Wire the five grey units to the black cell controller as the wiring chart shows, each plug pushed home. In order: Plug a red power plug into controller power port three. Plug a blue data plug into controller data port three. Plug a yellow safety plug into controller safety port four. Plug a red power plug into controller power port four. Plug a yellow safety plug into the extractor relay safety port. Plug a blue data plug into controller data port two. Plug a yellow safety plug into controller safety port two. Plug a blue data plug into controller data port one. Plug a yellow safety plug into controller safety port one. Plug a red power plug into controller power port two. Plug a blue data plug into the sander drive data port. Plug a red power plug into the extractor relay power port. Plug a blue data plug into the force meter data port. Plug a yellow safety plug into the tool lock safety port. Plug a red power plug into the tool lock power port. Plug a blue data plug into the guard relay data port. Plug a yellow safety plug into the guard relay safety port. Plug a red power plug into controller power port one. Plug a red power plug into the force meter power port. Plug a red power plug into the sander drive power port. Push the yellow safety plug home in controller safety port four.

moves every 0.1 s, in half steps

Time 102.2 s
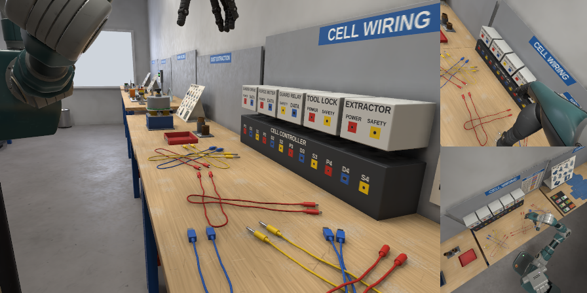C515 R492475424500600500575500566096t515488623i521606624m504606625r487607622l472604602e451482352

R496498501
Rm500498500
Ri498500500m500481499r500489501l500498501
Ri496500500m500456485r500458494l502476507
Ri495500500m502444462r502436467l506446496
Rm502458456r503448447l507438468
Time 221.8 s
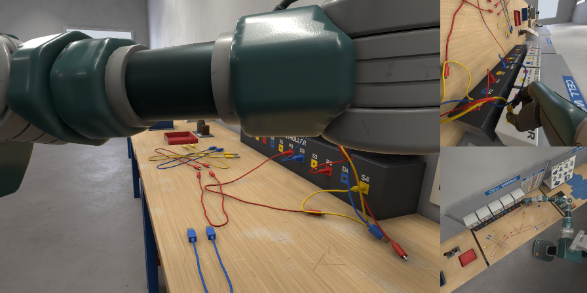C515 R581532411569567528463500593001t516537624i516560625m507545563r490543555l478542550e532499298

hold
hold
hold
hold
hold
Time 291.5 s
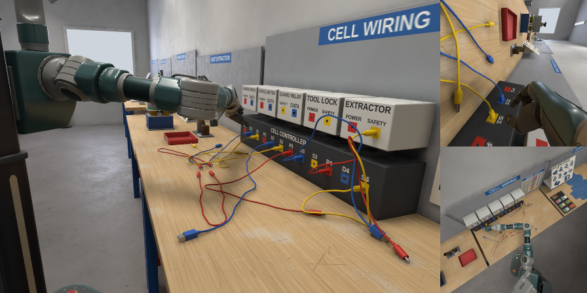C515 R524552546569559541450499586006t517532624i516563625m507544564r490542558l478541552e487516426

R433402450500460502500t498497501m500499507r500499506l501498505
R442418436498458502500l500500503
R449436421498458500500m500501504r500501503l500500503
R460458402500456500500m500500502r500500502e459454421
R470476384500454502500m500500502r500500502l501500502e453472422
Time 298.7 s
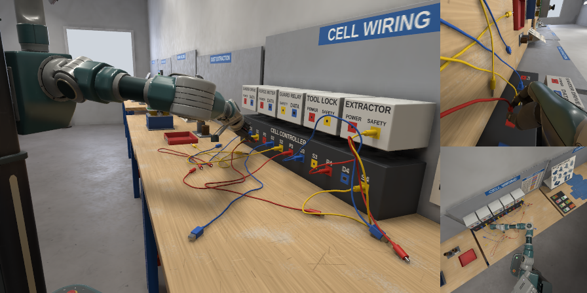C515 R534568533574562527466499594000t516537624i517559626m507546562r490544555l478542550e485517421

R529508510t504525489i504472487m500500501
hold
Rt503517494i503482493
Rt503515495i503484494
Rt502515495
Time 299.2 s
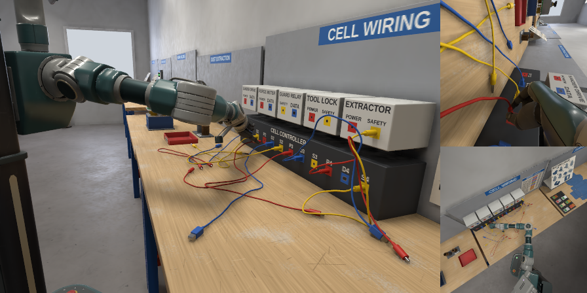C515 R536569534574561527466500594001t516537625i516559626m507546563r490544555l478542550e485520423

hold
hold
hold
R498498498
R500496498502498498500
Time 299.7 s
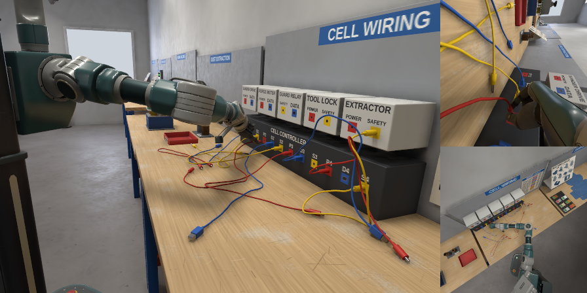C515 R536569534574561527466500594001t516536625i516559626m507546563r490544555l478542550e485520423

R502494498503496495500
R502494498501496496500
R502494500501496496500
R502496502
R502500502
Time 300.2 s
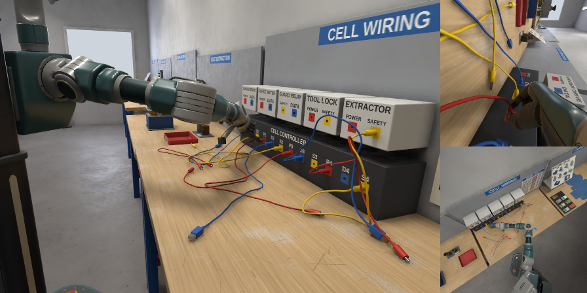C515 R538568534575558531463500593001t516536625i516559626m507546563r490544555l478542550e485519423

R502500502
R502498502
hold
R500498500t501517494i503483494r500499501
Rt501520492i503480492
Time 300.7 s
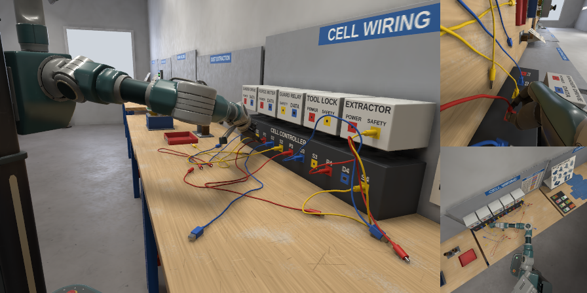C515 R539568535575559531463500593001t516537625i517559626m507546563r490543556l478542551e485520423

Rt501523491i503476490
R500498500t502526489i503473488
R502498500t502529487i504471486
R504498501t503531485i504468483
R506498501i505468484
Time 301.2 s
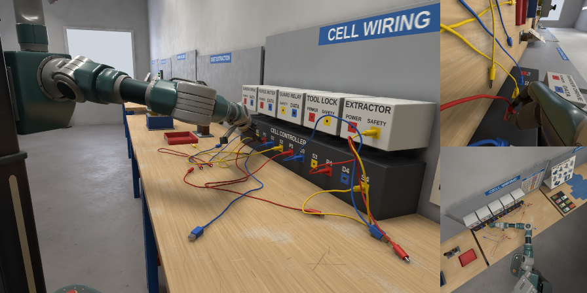C515 R539568535575559531462500593000t516537624i517558626m507546563r490543556l478542551e485520424

R508500500
R511500502
R513498503
hold
hold
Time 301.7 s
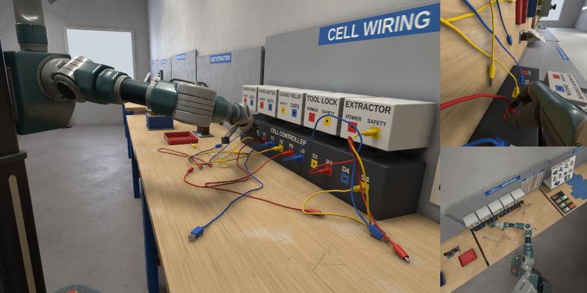C515 R541568535575559531462499593000t516538624i516559626m507546563r490543556l478542551e486521425

hold
R506498499
Rt502526489i505472487
R502498500t501511496i502488496
R498498498t500499500i501500500
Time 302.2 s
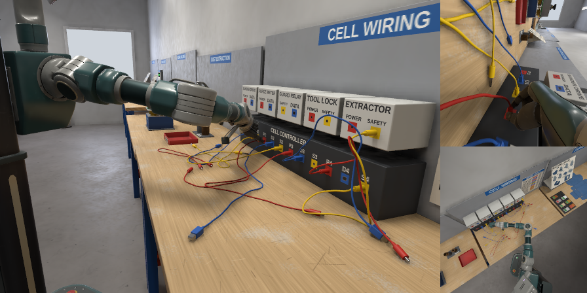C515 R541568535575559531462499593000t517537624i516559626m507546563r490543556l478542551e486521425

R496498499t500499500i500501500
Rt500498500i500501500
Rt500498500i499501500
R494496499t500496500i500503500
R471480498500498500500t499492500i499507499m500501503r500498504l500499501
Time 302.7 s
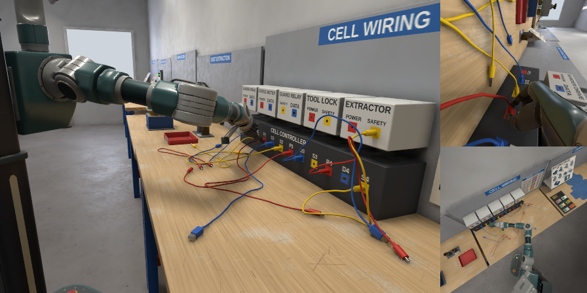C515 R540568535575559531462500593006t516533625i516563627m507546563r490543556l478542551e486521424

R441460500502492498500i499506499m500499505r500499504l501498505
R412460520506478489500i499503499m500498508r500498507l500498504
R397476544511462482500m500499505l501498506
R406492550509460486500i500499500m499501503r500499505
R427498543503466495500m499500502r500500502l501500504
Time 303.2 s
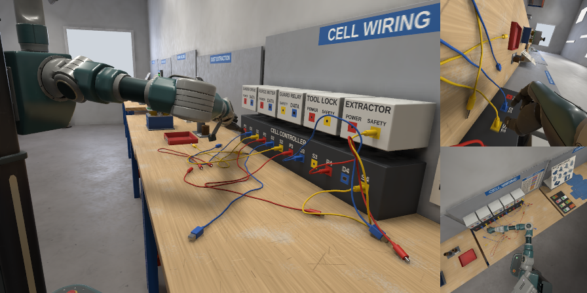C515 R518561545569549553440500580014t516527624i515567626m506545570r490540565l479539558e485518422

R441498539500470500500m500500502r500500502l500500502
R437498541497470505500m500500502
R422502557486464511500m500500502
R414510569481460516500e503564575
R435532562486470513500e496564570
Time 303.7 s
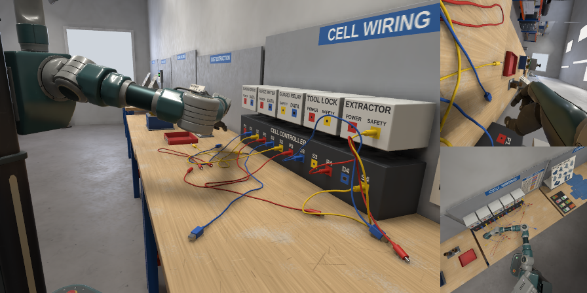C515 R499564560545560566418499557014t516527625i515567626m506544573r490540566l478539559e487527434

R466548542495484505500m500499501e492550551
R486532519
hold
hold
hold
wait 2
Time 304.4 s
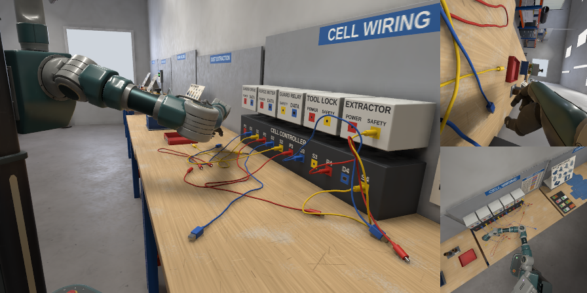C515 R496570564541562567415499553013t516527625i515567626m506543574r490540566l478539559e486533441

R500498500
hold
hold
R498502498
R498522500
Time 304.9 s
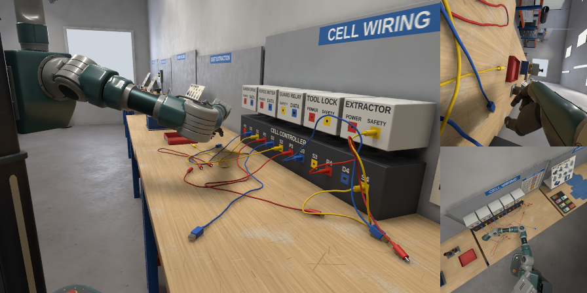C515 R497570564542561567415499553013t516527625i515567626m506543574r490540566l478539559e486533441

R500546502498498498500
R500554502
R498550500
R498538498
R498528498
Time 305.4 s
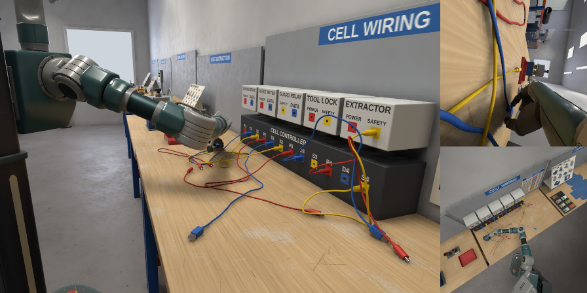C515 R497583564541562567415500553013t515527624i515567626m506543574r490540566l478539559e484539443

hold
R498506498
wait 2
Rt501505500i500494500
hold
Rt501506500
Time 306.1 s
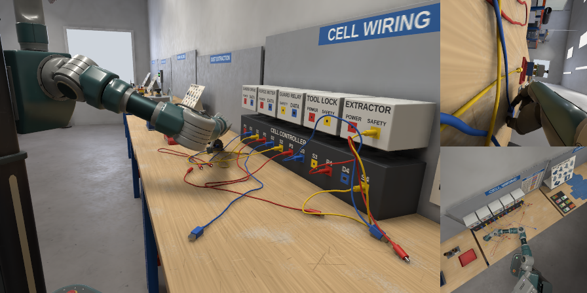C515 R497583564541562567415499552009t514530625i515565626m506543574r490540566l478539559e483540443

Rt501505500i501492499
Rt501505500i501492499
Rt501505500i501491499
Rt501501500i501493499
Rt502512496i503486495m500500499r500500499l501500499
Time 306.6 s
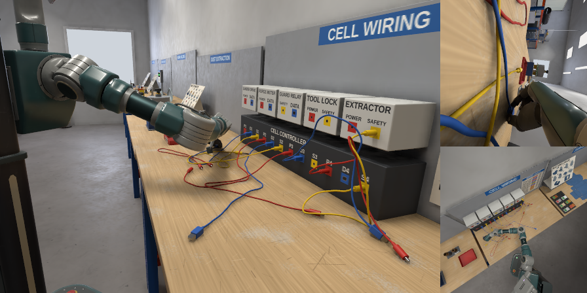C515 R497583565541561567415499552004t514533625i515562627m506543574r490540566l478539559e483540443

Rt503523491i505475490m500500497r500500497l501501498
Rt504531486i506467484l501501497
Rm500500497r500500497
Ri507467484m500500497r500500497l500500498
Rm500500497l500500498
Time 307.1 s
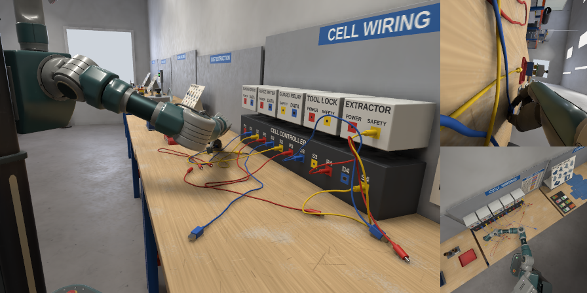C515 R497583565541561567415499552001t514536624i515561626m506544570r490540562l479540556e483540443

Rm500500497r500500497l500500498
hold
R501484496498502500500m500500497r500501497l500501498
R505446495498508500500
R509406496500518498500t504526489i506470486m500500497r500501498l500501498
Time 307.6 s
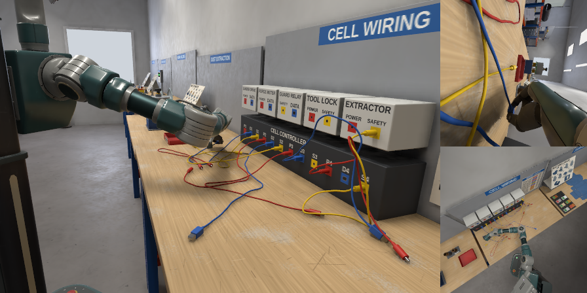C515 R498576564544562565417499556001t514536624i515560626m506544566r490541558l478541553e485537442

R515390495500532498500t503518493i504478491m500500497r500501498l500501498
R521386494500542500500t502513496i503483494e510464490
R527380494500550502500m500501498r500501499e505486503
R538376494500554500500t502514495i503482494r500501499
R551378500500554500500t502519493i503480492r499502499
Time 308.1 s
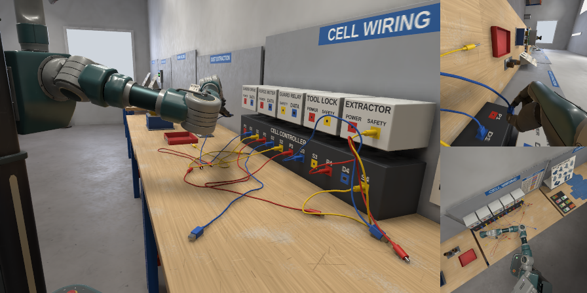C515 R508544562567562541448500586003t514534624i516560626m506545563r490542556l478542551e487528442

R562398506500548500500t503522492i504477491
R573440516500530500500t503525490i505474489
R567478519500514500500t504528488i506472487
R539496512t504531486i506469485
Ri506470485
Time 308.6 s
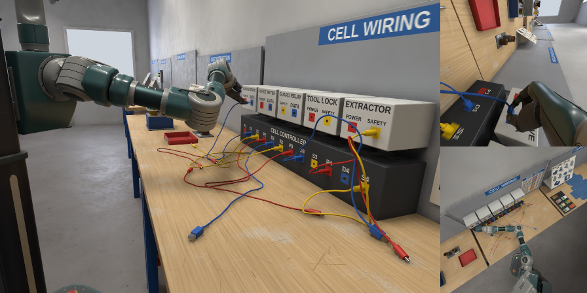C515 R524534565574562527466500594002t514535624i516559626m507545563r489543556l478542551e488527453

Rt503523491i504477490
Rt503515495i503485494
Ri501484494
hold
Rt505515495
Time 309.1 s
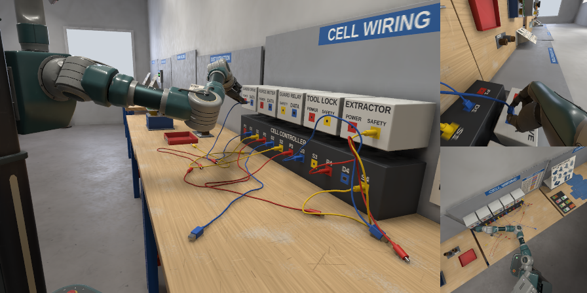C515 R523534565574562527466500594003t514535624i516560626m506545563r489543556l478542551e488527453

hold
hold
hold
hold
hold
hold
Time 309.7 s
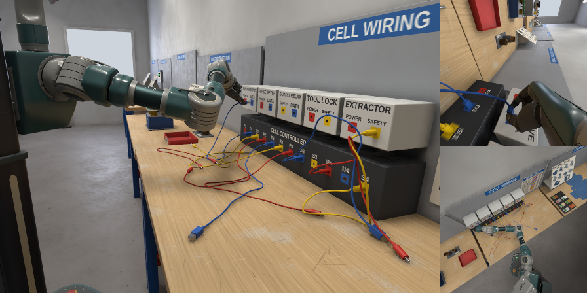C515 R523534565574562527466500594003t515534624i516560626m506545563r489543556l478542551e488527453

hold
R502496500500500502500
R506496499499498504500
R506496501499496504500
R506498501499496504500
R506498501498498502500
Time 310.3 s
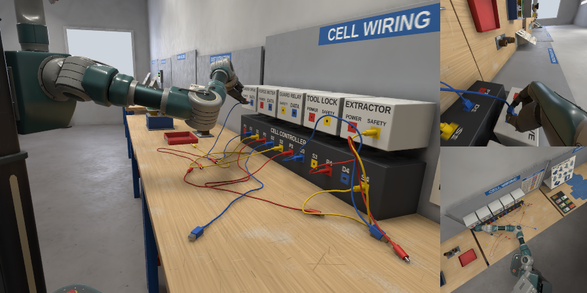C515 R525534565571565528464499593003t516534624i516560626m506545563r489543556l478542551e488527454

R506498501
R504498501
R506498501
R504498501
R504498499t501515495
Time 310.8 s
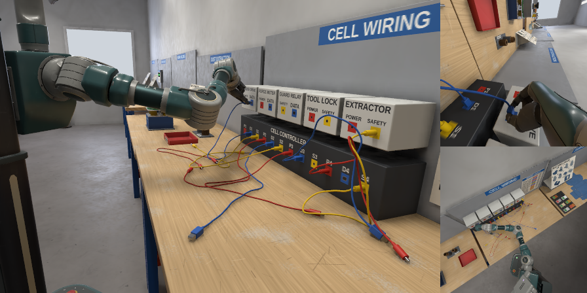C515 R527534565571565528464500593003t516534624i516560626m506545563r489543556l478542551e488527455

R504498499t501519493i503481493
R504498501t501522492i504478492
R504498501t502524491i505475490
R504500499t502527489i504473488
R506500501t503530487i504470485
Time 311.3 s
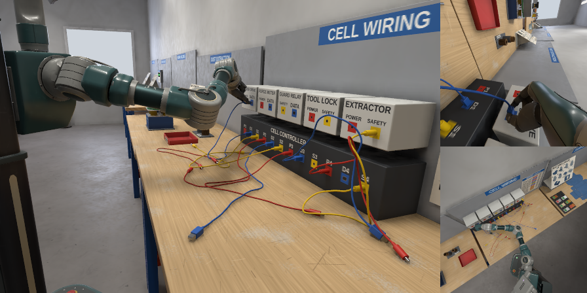C515 R528534566571565528464500593002t515535624i516559626m506545563r489543556l478542551e488527456

R510500500t503531486i506469485
R514500499
R516500501
R519500502
R519500502
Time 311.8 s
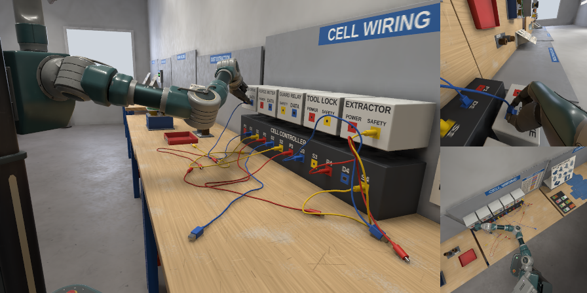C515 R530534566570565528463499593002t516535624i516559626m506545563r489543556l478542551e487527457

hold
hold
R504500499t501523491i504476490
R496500499t500508498i501491498
R496498499t501500500i501501500
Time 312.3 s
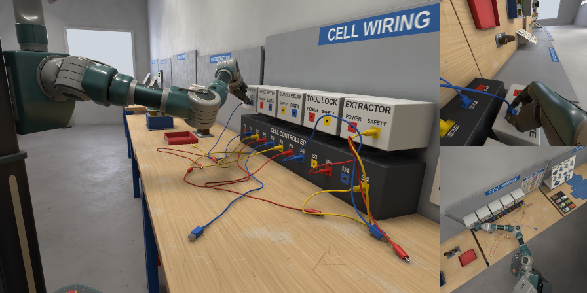C515 R529534566571565528464500593003t516535624i515560626m507545563r489543556l478542551e487527457

Rt501499500i501501500
Rt501498500i501501500
R495494495t500498500i500502500
R480466482500502500500t499496499i499504499m500500502r500499501l500499501
R466436464500504500500t499497500
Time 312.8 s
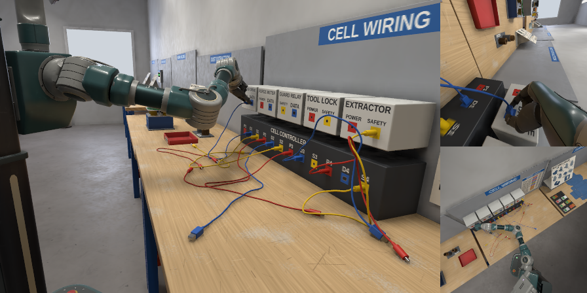C515 R528531565571565527464500593008t516531624i516565626m506545563r489543556l478542551e488526456

R473414440500508498500m500499507r500498506l501498505e509466463
R494408422500510498500i499500499m500499504r500499504l501499503e509460453
R509414406500512500500t499500500i499499500m500499507r500499507l501499506e506458440
R516426399500514500500m500500505
R520444390500516500500m500500505r500499505l501499504
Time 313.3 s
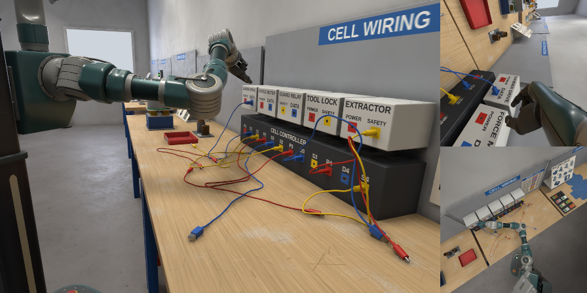C515 R527509543574564520474500597010t515529624i515566625m507543571r490541563l478539558e489516441

R521464383500516500500i500499500r500500502l500500502
R522482379500518500500r500500501
R524492377500518500500
R524496377500518500500
R524498377500518500500e436430388
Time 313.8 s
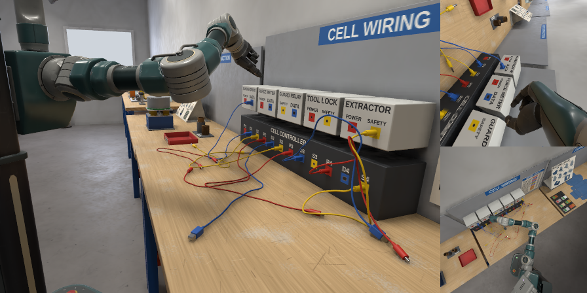C515 R534504510577563508490499599010t515529624i515565626m507543574r490541566l478539560e480501410

R522500379500518500500e431444402
R524500379500520500500
R526500376500520500500
R524498377500518500500
R524498377500520500500
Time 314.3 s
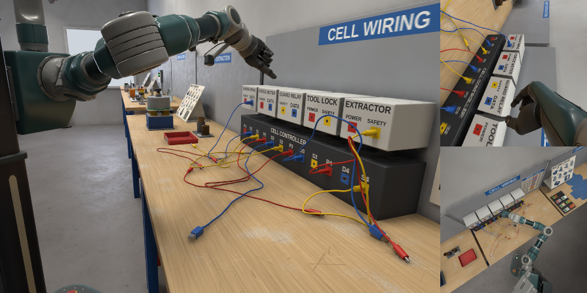C515 R541504476577563495507499600010t515529624i515565626m507543574r490541566l478539560e461489387

R524500377500520498500
R524502379498520498500
R525506381498520500500e452510465
R524526387500518500500
R524552395500518500500
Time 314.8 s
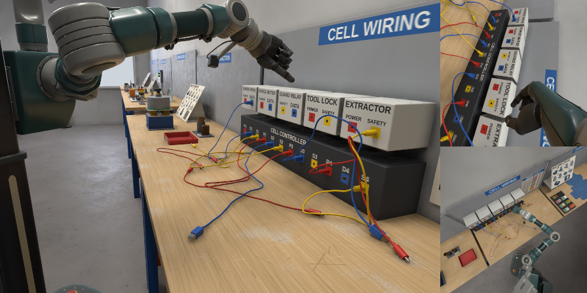C515 R548506442576563481525499597010t515529624i515565626m507543574r490541566l478539560e445490376

R519580414498518498500
R513600436498518498500
R510612451500518500500e490526490
R510616457500516500500e498540492
R510616457498516498500e503556493
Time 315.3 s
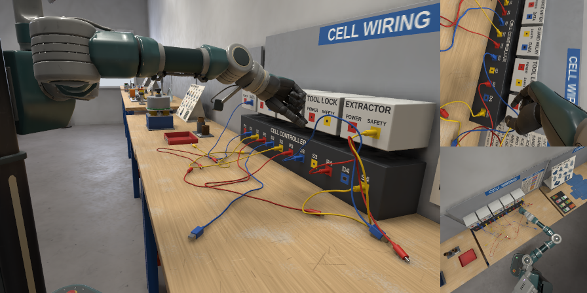C515 R552533423572562469541499591010t515529624i515565626m507543574r490541566l478539560e440496372

R510616457498514498500e505574495
R510616461500512500500
R513612465500512500500e504618507
R515596474e502610512
R515574483500504500500e505578515
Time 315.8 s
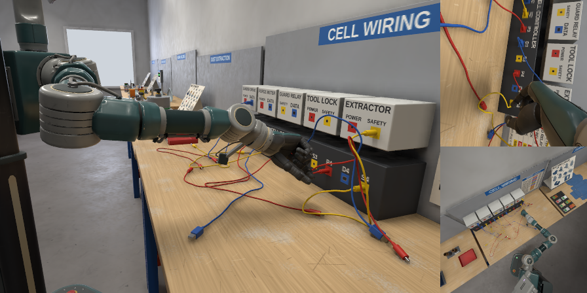C515 R555564411568562461551499586010t515529624i515565626m507543574r490541566l478539560e439522372

R507540494e504542511
Re503516505
R498500502
hold
R500502502
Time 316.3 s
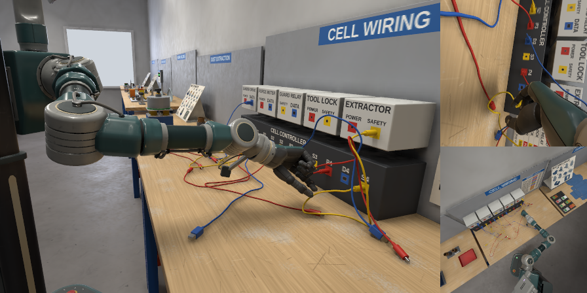C515 R556569410568562460551499586010t515529624i515565626m507543574r490541566l478539560e439527373

R510514508
R517530515498498500500
R515540515
R508540509e508538517
R501532504
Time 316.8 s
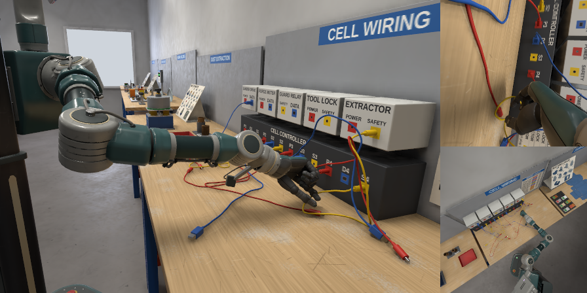C515 R560578412568562460550500586010t515529624i515565626m507543574r490541566l478539560e443533377

R498522502
R496514499
R495508497
R495504497
R495504497i500499500
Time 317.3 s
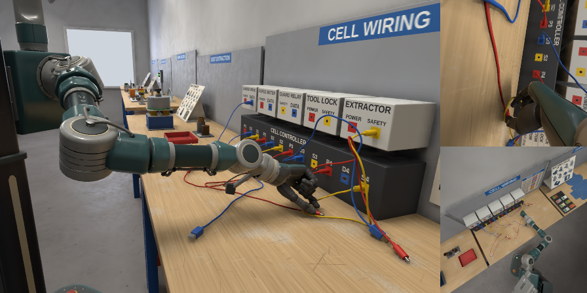C515 R559582412568562460550500586010t515529624i515565626m507543574r490541566l478539560e442536377

R495508495
R493510493
hold
R496504499
R498504500t502498500
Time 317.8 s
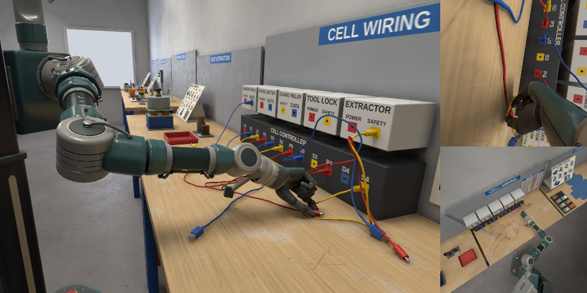C515 R558583410568561461550499586008t513531624i515564626m507543574r490541566l478539560e441536377

R498506500
Rt503497501
Rt504497501
hold
Rt505497501i500499499
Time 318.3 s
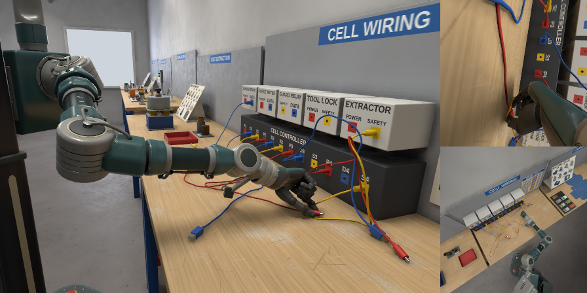C515 R558583411568561461550500586008t513531624i515564626m507543574r490541566l478539560e441536377

hold
Rt504500501i501496500
Rt503503501
hold
Rt502505500i500495500
R500504500t502506500i500494500
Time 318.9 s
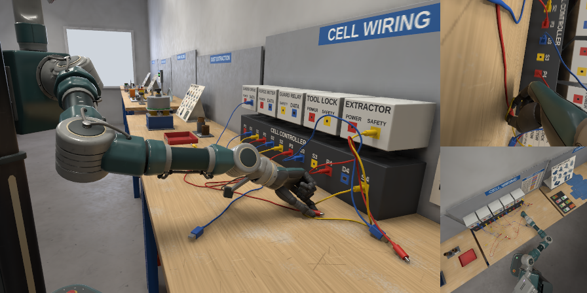C515 R558583410568561460550500586004t512533625i515560626m507543574r490541566l478539560e441536377

Rt503506500i501494500
Rt503507500i501493500
R500504500t503509497i502490497
Rt504522492i504478491m500500498r500500498l501500498
Rt506534485i507466483m500500497r500500497
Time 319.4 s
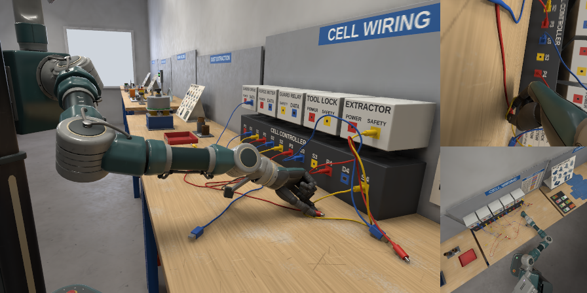C515 R558583410568561461550499586000t512536625i516557626m507544573r490541565l479539559e441536377

Rt506536484i507464482m500500497l501501497
Rm500500497r500500497
Rm500500497r500500497l501500498
Rm500500497l500500498
Rm500500497r500500497l500500498
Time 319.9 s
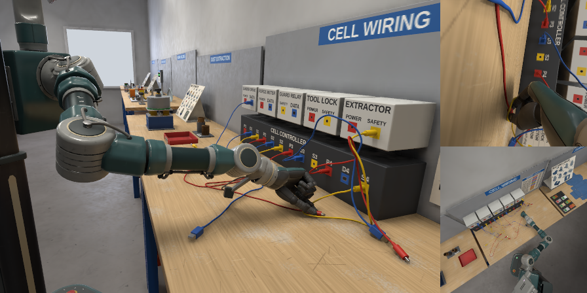C515 R558583410569561461550499586000t510537624i516557627m507544568r490540561l479540555e441536377

hold
Rm500500497r500501497l500501498
hold
hold
Rm500501498r500501498l500501498
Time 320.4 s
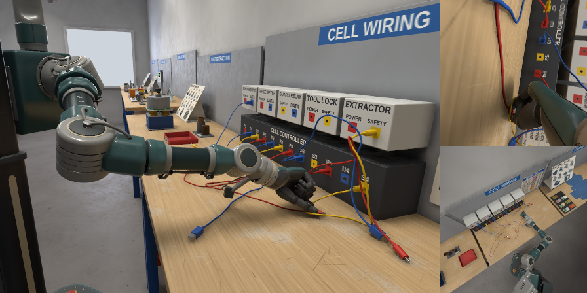C515 R559583411569561461550499586000t506539624i516556627m507544565r490541558l478541553e441536377

hold
hold
hold
hold
hold
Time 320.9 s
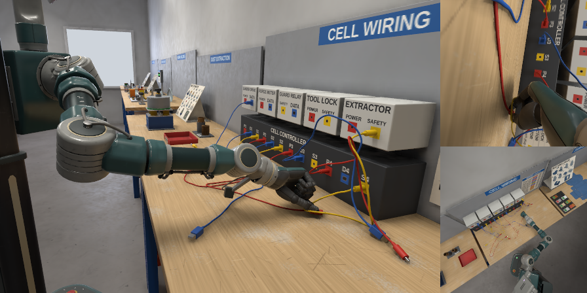C515 R559583411569561461550499586000t503540623i516555626m507545563r490542556l478542551e441536377

hold
hold
hold
Rt511515492i503488492r500501500
Rt509513493i502491494
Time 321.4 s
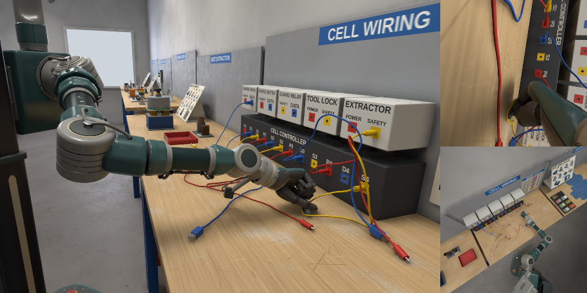C515 R559583410568561461550500586000t509556617i520534617m507546563r490542556l478542551e441536377

Rt509513494
hold
hold
Rt509514493
R498498502
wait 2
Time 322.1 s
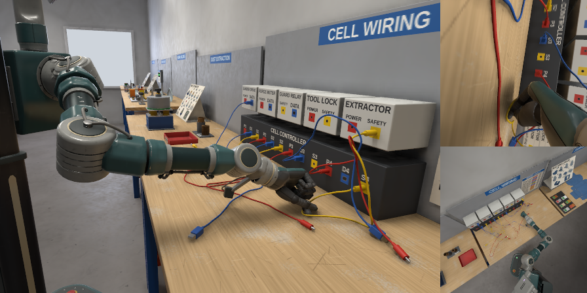C515 R558583410568562460550500586000t509555618i520534618m507546563r490543556l478542551e441536377

hold
Ri502491494
R498500502t508505498i500500499m500500502r500499502l500499501
R498500500t507488504i497517506m500498506r500499504l501498503
Rt505476507i495528508m500498509r500498508l501498507
Rt506476506i496529508m500499506l501499504
Rm499500506
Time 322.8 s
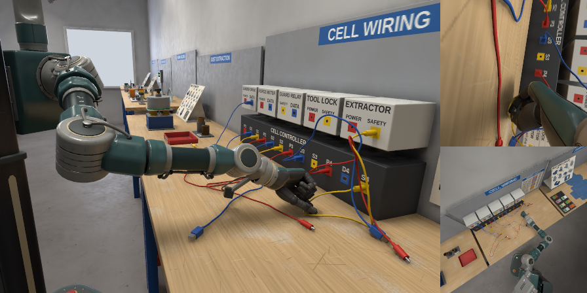C515 R558583410568562460550500586000t511536623i516555624m507544571r490541564l479540557e441536377

R498502502i497516504m499500502r500500502l500500502
Rt502495501i499507501m500500502r500500502
Rt503496501i499505501m500500501
Rt503496501l500500501
Ri499503500l500500501
Rt504496501
Rt504495501
